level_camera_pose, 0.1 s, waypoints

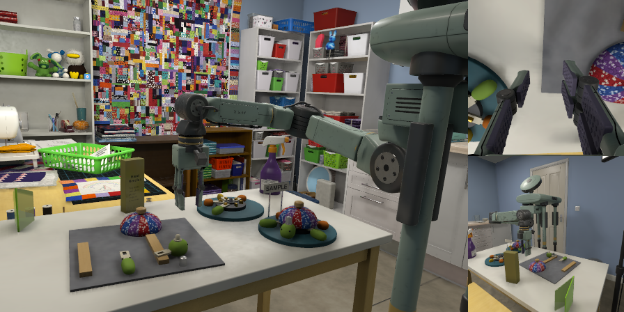R -105 291 915, 0 100 0, -89 0 -46, 40. Base. Camera 365, 1 18 98, 100 -5 0
R474573479500600500411500454040 B500500500

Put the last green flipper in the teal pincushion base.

R462572442500600500413500451040
